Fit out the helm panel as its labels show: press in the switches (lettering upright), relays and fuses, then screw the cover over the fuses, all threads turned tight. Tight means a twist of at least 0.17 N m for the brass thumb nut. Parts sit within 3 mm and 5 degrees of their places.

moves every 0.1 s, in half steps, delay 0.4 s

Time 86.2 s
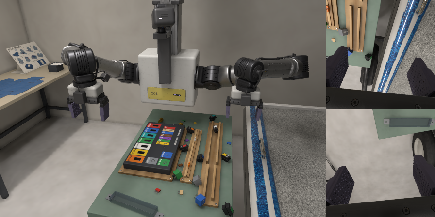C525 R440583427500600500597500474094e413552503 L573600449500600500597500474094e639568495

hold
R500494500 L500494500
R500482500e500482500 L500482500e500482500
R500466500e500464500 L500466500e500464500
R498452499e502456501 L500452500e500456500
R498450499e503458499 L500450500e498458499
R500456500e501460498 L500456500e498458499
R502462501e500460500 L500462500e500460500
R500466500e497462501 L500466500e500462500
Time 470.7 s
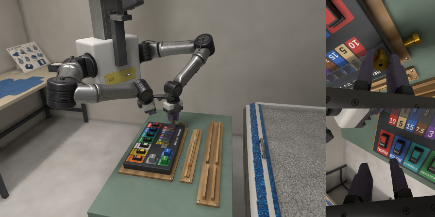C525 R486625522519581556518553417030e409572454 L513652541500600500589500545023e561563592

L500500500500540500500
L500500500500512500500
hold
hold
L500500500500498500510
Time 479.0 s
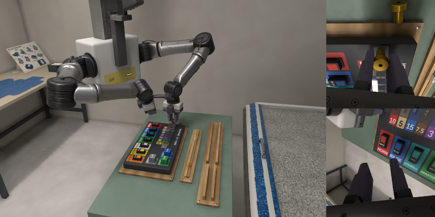C525 R486626522519581556518553417030e409572454 L513652541500600500590500456025e560560591

L500500500500392500500
L500500500500390500500e504510505
L500500500500390500500
L500500500500390500500
L500500500500388500500e506508506
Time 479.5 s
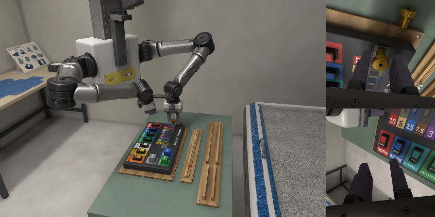C525 R486626522519581556518553417030e409572454 L513652541500600500600500490033e560561591

L500500500500388500500
L500500500500390500500
L500500500500390500500e502512504
L500500500500388500500
L500500500500390500500e502508504
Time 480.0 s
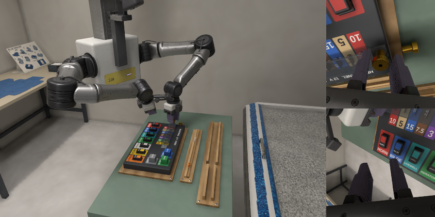C525 R486625522519581556518553417030e409572454 L513652541500600500558500581033e561564592

L500500500500388500500
L500500500498388499500
L500500500498390499500e502514504
L500500500500390500500
L500500500500388500500e502512504
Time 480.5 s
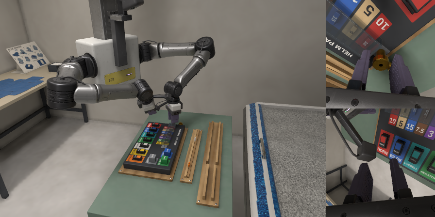C525 R486626522519581556518553417030e409572454 L514652541500600500458500591033e562567594

L500500500500390500500
L500500500500390500500
L500500500500388500500e502510504
L500500500500390500500
L500500500500390500500
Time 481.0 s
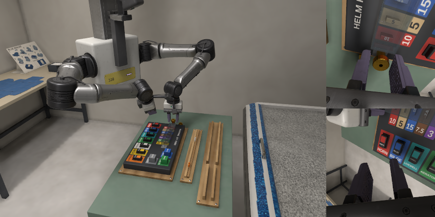C525 R486626522519581556518553417030e409572454 L514652541500600500400500507033e563570595

L500502500500390500500e504514508
L500500500500390500500
L500500500500388500500
L500500500500396500495e501512503
L499500502500436500500
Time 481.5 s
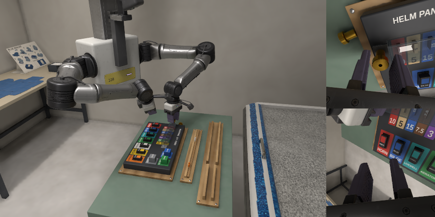C525 R486626522519581556518553417030e409572454 L514652541500600500445500417033e564575597

hold
L500500500500498500495
hold
L500500500500500500495
hold
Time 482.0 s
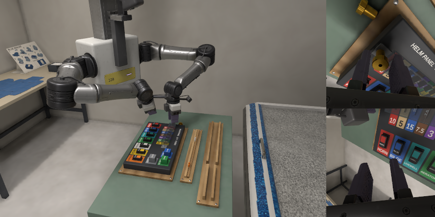C525 R486626522519581556518553417030e409572454 L513652541500600500531500405028e565578598

L500500500500500500495
L500500500500508500500
L500500500500546500500
L500500500500588500504
L500500500500608500500e495480489
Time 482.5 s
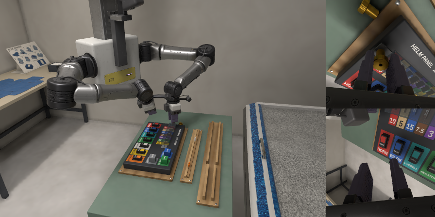C525 R486626522519581556518553417030e409572454 L513652541500600500533500406023e565578598

L500500500500612500500
L500500500500612500500
L500500500500610500500
L500500500500610500500e497480493
L500500500500610500500
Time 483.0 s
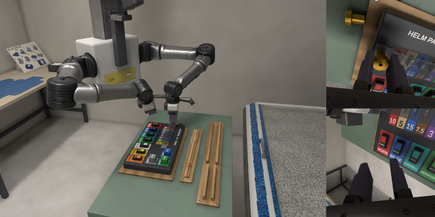C525 R486625522519581556518553417030e409572454 L513652541500600500478500403023e564576598

L500500500500610500500
L500500500500612500500e496484492
L500500500500612500500
L500500500500610500500
L500500500500610500500e494486491
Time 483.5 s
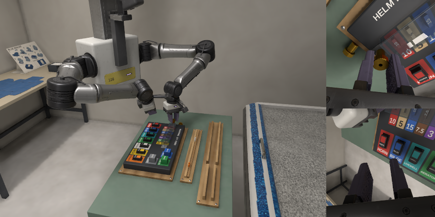C525 R486626522519581556518553417030e409572454 L513652541500600500404500471023e564572596

L500500500500612500500
L500500500500612500500
L500500500500610500500e496488495
L500500500500610500500
L500500500500612500500
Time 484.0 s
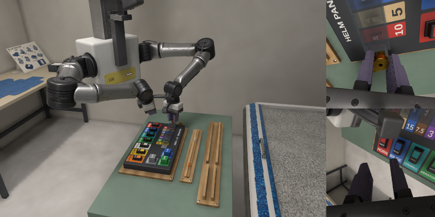C525 R486626522519581556518553417030e409572454 L513652541500600500428500570023e563568594

L500500500500612500500e494486491
L500500500500610500500
L500500500500610500500
L500500500500610500500e494488494
L500500500500610500500
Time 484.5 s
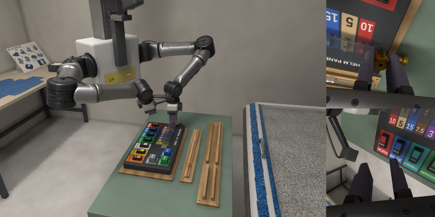C525 R486626522519581556518553417030e409572454 L513652541500600500526500597023e562565593

L500500500500612500500
L500500500500612500500e496488495
L500500500500604500500
L500500500500564500500
hold
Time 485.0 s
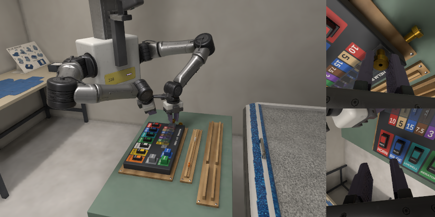C525 R486626522519581556518553417030e409572454 L513652541500600500597500526023e560562591

hold
hold
L500500500500500500511
hold
hold
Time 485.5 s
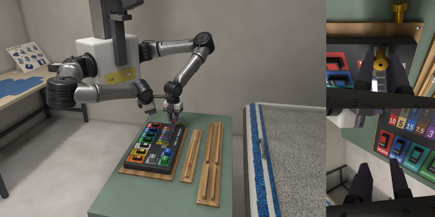C525 R486626522519581556518553417030e409572454 L513652541500600500590500456023e560560590

hold
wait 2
L500500500500474500500
L500500500500430500500e500504500
L500500500500398500500
L500500500500388500500
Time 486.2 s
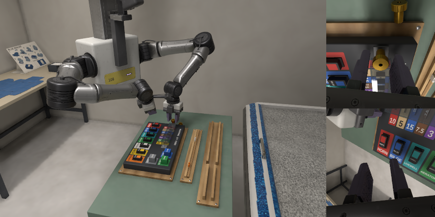C525 R486626522519581556518553417030e409572454 L513652541500600500590500456034e560560590

L500500500500388500500e504510505
L500500500500388500500
L500500500500388500500e504508505
L500502500500388500500
L501500498500388500500
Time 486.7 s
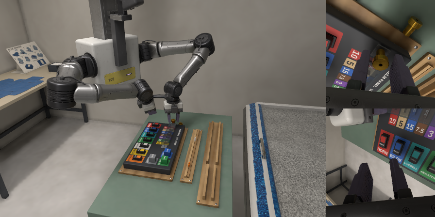C525 R486626522519581556518553417030e409572454 L513652541500600500598500522034e561562591

L500500500500388500500e504510505
L499500502500388500500
L500500500500388500500
L500500500500388500500e502510504
L500500500500386500500
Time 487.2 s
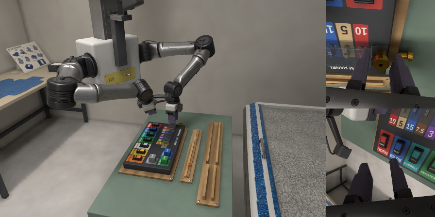C525 R486626522519581556518553417030e409572454 L514652541500600500528500596034e562565593

L500500500500388500500
L500500500500388500500e502510504
L500500500498388499500
L500500500499388497500
L500502500500388500500
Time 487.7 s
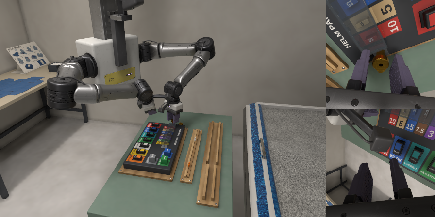C525 R486626522519581556518553417030e409572454 L513652541500600500429500570034e563568594

L500500500500388500500e502510504
L500500500500388500500
L500500500500388500500
L500500500500412500495
L500500500500458500500e500500500
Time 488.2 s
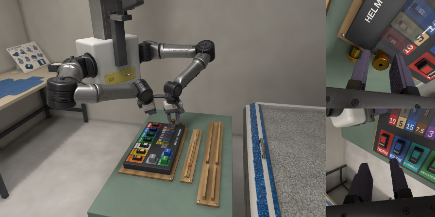C525 R486626522519581556518553417030e409572454 L513653541500600500404500471034e564572596

hold
hold
L500500500500500500500
L500500500500500500495
L500500500
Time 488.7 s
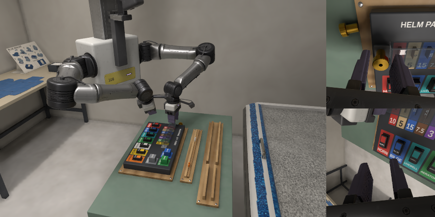C525 R486626522519581556518553417030e409572454 L513653541500600500456500410034e564575597

L500500500500500500495
hold
L500500500500500500495
L500500500500524500500
L500500500500568500500
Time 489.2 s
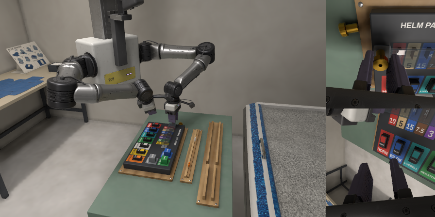C525 R486626522519581556518553417030e409572454 L514653541500600500456500410024e564575597

L500500500500598500504
L500500500500608500500e497480493
L500500500500608500500
L500500500500608500500
L500500500500608500500
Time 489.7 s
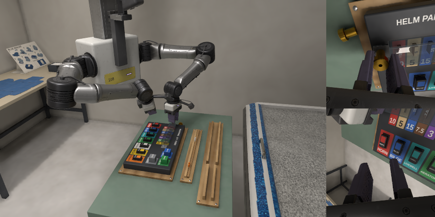C525 R486626522519581556518553417030e409572454 L514653541500600500436500423023e564574597

L500500500500608500500e494486491
L502500501500610500500
L502500501500608500500e496484495
L502500501500608500500
L502500501501608498500
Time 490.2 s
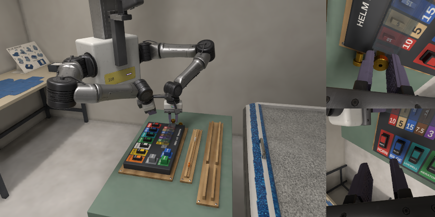C525 R486626522519581556518553417030e409572454 L513653541500600500401500515023e563571595

L502500501501608498500e496484492
L502500501500608500500
L502500501500608500500
L503500499501608498500
L501500498501610498500e496484492
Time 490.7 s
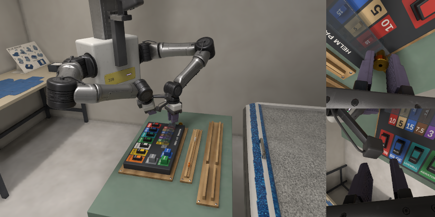C525 R486626522519581556518553417030e409572454 L513653541500600500462500593023e562567594

L501500498501610498500
L501500498500584500500
L501500498500540500500
L500500500500512500504
hold
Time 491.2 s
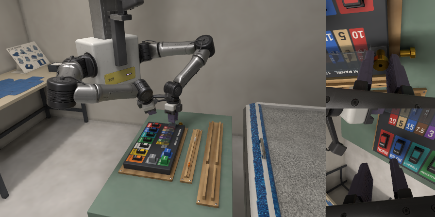C525 R486626522519581556518553417030e409572454 L513653541500600500560500580023e561564592

hold
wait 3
L500500500500546500500e494490494
L500500500500582500500
L500500500501560498504
L500500500501524498504
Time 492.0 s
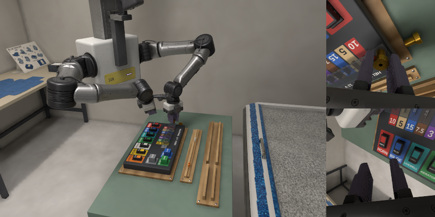C525 R486626522519581556518553417030e409572454 L514653541500600500585500552023e561563592

L500500500500506500500
hold
hold
hold
hold
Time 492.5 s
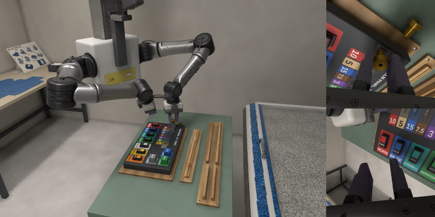C525 R486626522519581556518553417030e409572454 L513653541500600500599500515024e560561591

L500500500500500500511
hold
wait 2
L500492500
L500480500
L507470507497504501500
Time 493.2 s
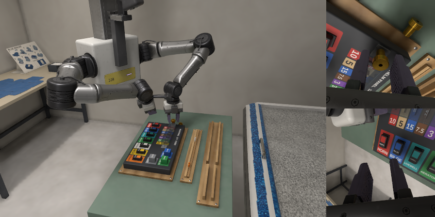C525 R486626522519581556518553417030e409572454 L513653541500600500599500515035e560561591

L515464520492512502500
L531480543484522502500e533506590
L549516567477532502500e548552636
L549544567476532500500e540576638
L533552544481524499500e519562590
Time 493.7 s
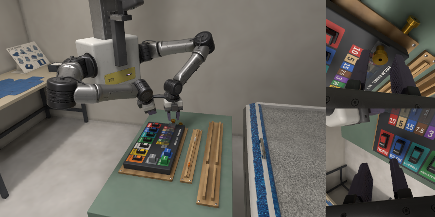C525 R486626522519581556518553417030e409572454 L514649541500600499599500513035e561559593

L516544516489514498500
L506528499
L502516497
L501506498500500500500
L498502499
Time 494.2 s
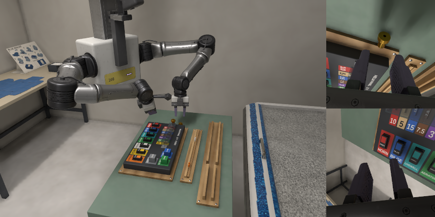C525 R486626522519581556518554417030e409572454 L524654555497598481599501488035e569570622

hold
hold
hold
L500510500
L499520497
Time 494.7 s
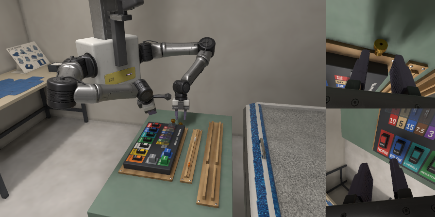C525 R486626522519581556518553417030e409572454 L525658555497598479599500486035e569573622

L497528493
L497530493
L499528494
L501522496
L499516497
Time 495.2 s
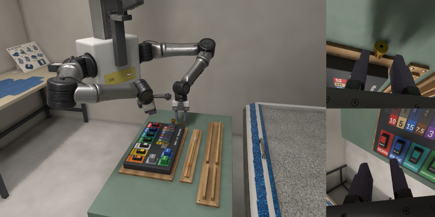C525 R486626522519581556518553417030e409572454 L525660555497598480599500486035e569574621

L499510497
L500506500
L500502500
hold
L500500500500500500465
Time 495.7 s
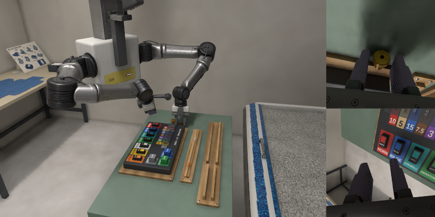C525 R486626522519581556518553417030e409572454 L524667553497598480599500486035e569579618

hold
hold
hold
hold
hold
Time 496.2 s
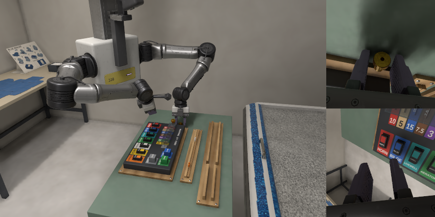C525 R486626522519581556518553417030e409572454 L524667553497598479599500486035e569580618

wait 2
L500488500
L502472501
L511456505502490501500
L525448512502478501500
L555454530500464500500e501488573
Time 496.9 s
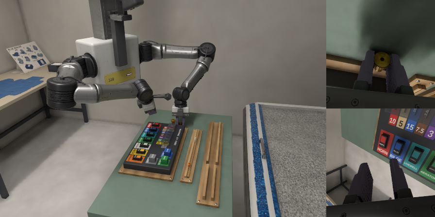C525 R486626522519581556518553417030e409572454 L524668553497598480599500486022e569580618

L584470547501452498500e500502604
L598494554501444498500
L595514552500444500500
L567530536498458499500
L535540519498472499500
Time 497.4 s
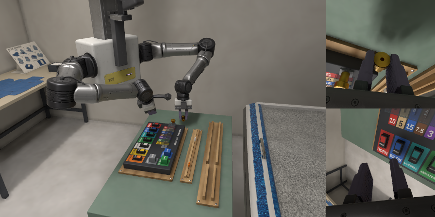C525 R486625522519581556518553417030e409572454 L531657556500598480600500502022e569574628

L514534507
L503520502500496500500
L500510500
hold
hold
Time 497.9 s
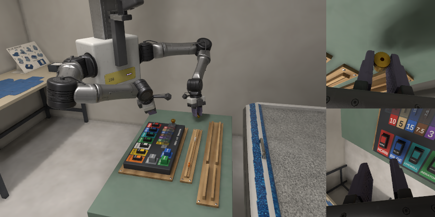C525 R486626522519581556518553417030e409572454 L551661568509598482590500544022e568578646

hold
L500504500
L500508500
L500512500
L501514498
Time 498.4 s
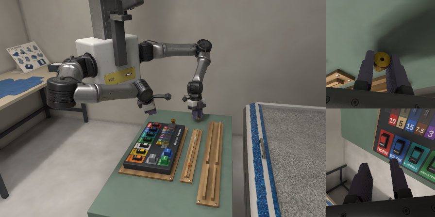C525 R486626522519581556518553417030e409572454 L552664568509598482589500546022e568580646

L500512500
L500506500
L500502500
hold
hold
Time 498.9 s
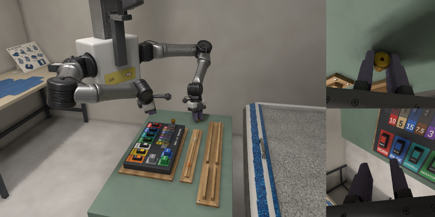C525 R486626522519581556518553417030e409572454 L552667568509598482589500545022e568581645

L500500500500500500516
hold
hold
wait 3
R503498499498494496500 L500494500
R506498499493482488500 L498484503
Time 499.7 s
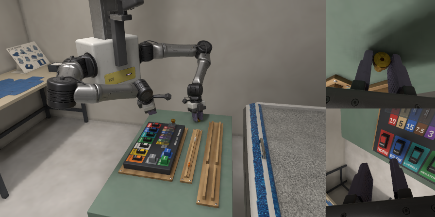C525 R486626522519581556518553417030e409572454 L552668568509598482589500546031e568582645

R513494499486468478500 L498472503505500503500e501478498
R522486500481456470500 L500460500514500507500
R531480497478448468500 L507454490528500512492
R536478497478446468500 L513456477543500519500
R537478499478446468500 L512470475543500522500
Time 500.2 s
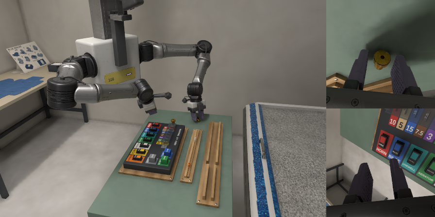C525 R487625522518581555525551417030e410572454 L551666568509598482589500545038e568581646

R538478497477446470500e538488511 L504492483534500518500
R539478500477444470500e535482512 L499510497519500511500
R539478500477444473500 L499516502507500504500
R539476500477444473500 L499514504502500501500
R543472498477444473500
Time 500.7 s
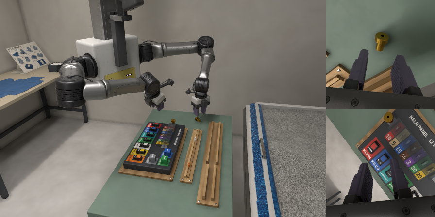C525 R495620521519586548573521434030e418572456 L553655565496599510589499545037e569573633

R541476496478444475500
R539476500477442477500 L500502500
R539478500477440477500
R537478499477440480500 L500500500
R534480496476442482500e531482519
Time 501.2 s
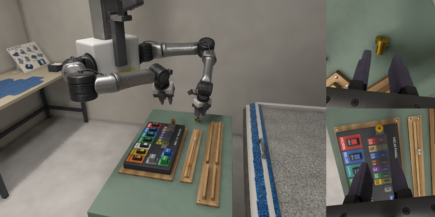C525 R506614521519590539597487481030e428568460 L553658565490598519589500545030e569574627

R531480497476440482500
R524486500481446485500
R514492500486460488500
R506496499490474493500
hold
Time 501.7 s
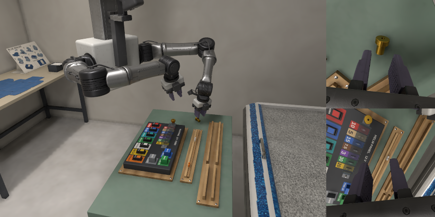C525 R517607520519594529587470540030e438565465 L553658565491598519589500545030e569574627

hold
hold
L502510497
L503520492
L503530492500498500500
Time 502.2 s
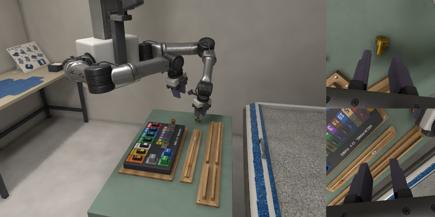C525 R520605520518595524566470569030e442564468 L553658565491598519589500545030e569574627

L503534495
L502532501
L498526503
L498518503
L499510502
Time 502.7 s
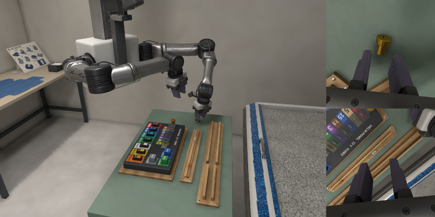C525 R520605520518595524566470569030e442564468 L554662564490598518589500546030e569576625

L499506502
L500502500
L500500500
L500500500500500500470
hold
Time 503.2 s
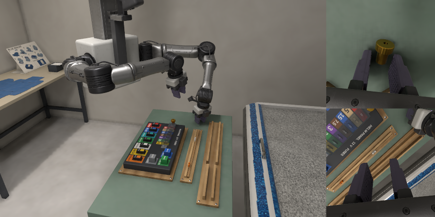C525 R520605520518595524566470569030e442564468 L554668564490598518589500546030e569579624

hold
hold
hold
hold
hold
hold
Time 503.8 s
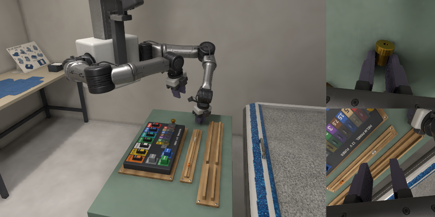C525 R520605520518595524566470569030e441564468 L554669564490598518589500546016e569580624

R499506504491494489510 L500486500
R493512510481486475500 L498468499502498501500
R488522518470480465500 L493448493503490507500
R483534525459476460500 L485432480507480514500e499470494
R484542528453474459500 L466422453518466524500e497472462
R489542524454476464500 L448418426525454531500e493484428
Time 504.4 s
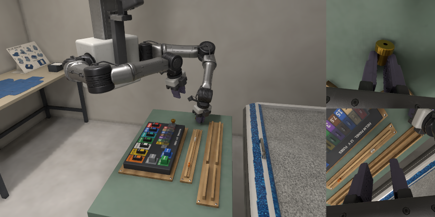C525 R520606521524595520562470573030e441564467 L554666564490598518589500546014e569579624

R504538512466484475500 L436424406530452535500e487490412
R517538504480492484500 L434436402534452535500e481502400
R517528500490496493500 L431442402540452534500e474514396
R511516498 L432448404541454532500e470518402
R506510494 L448466426534464528500e474524424
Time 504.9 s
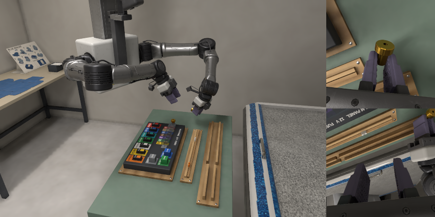C525 R517616527554584494535485593040e440562467 L545646552465590525570507571014e569573617

L466478453527476521500e483520454
L483488479517486511500e491512474
R501500503 L493496493510492507500e497504491
L499498497505496503500
L501500498502498501500
